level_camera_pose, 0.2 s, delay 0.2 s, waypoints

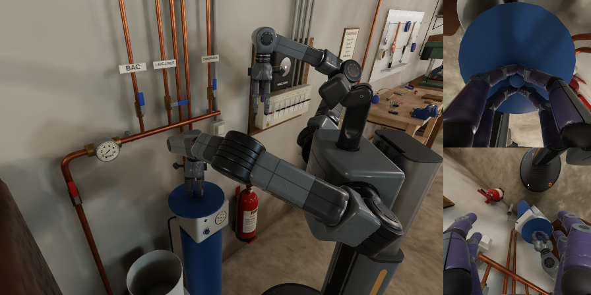R 164 324 1014, 0 100 0, -6 0 -100, 151, tips 22 -87 176, 22 87 176, -22 87 176, -22 -87 176. L -115 691 872, 0 100 0, 6 0 100, 0, tips 23 6 174, 22 -7 175, -22 -6 175, -22 7 175. Camera 1722, 0 47 88, 100 0 0
R541581503500600500494500400151t500500500i500500500m500500500r500500500 L471673468500600500506500600000t500500500i500500500m500500500r500500500

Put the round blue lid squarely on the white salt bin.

L454673453500600500506500600000t500473483i500541472m500539473r500460472
